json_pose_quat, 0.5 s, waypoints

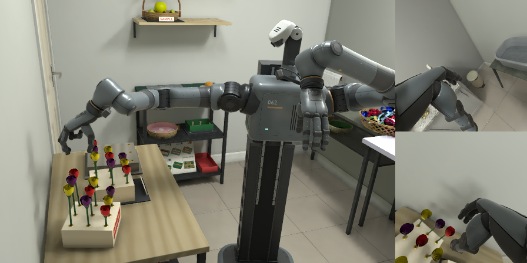R 388 -744 297, 1 -1 -100, 17 -99 2, 51, tips 17 13 124, 27 80 124, 6 81 124, -13 40 67. L 526 -53 430, 0 0 -100, -100 0 0, 96, tips 17 13 122, 29 -106 123, 6 -107 125, -18 -107 121. Base. Camera 1461 -362 828, -92 1 -39, -1 100 4
{"right": {"position": [0.388, -0.744, 0.297], "rotation": [0.007, 0.996, 0.085, 0.004], "gripper": 0.051, "thumb": [0.017, 0.013, 0.124], "index": [0.027, 0.080, 0.124], "middle": [0.006, 0.081, 0.124], "ring": [-0.013, 0.040, 0.067]}, "left": {"position": [0.526, -0.053, 0.430], "rotation": [0.000, -0.707, 0.707, 0.000], "gripper": 0.096, "thumb": [0.017, 0.013, 0.122], "index": [0.029, -0.106, 0.123], "middle": [0.006, -0.107, 0.125], "ring": [-0.018, -0.107, 0.121]}, "base": [0.000, 0.000, 0.000]}

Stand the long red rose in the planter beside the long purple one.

{"right": {"position": [0.379, -0.692, 0.320], "rotation": [0.004, 0.996, 0.090, 0.003], "gripper": 0.052, "index": [0.027, 0.081, 0.125], "middle": [0.006, 0.080, 0.124], "ring": [-0.013, 0.040, 0.066]}}
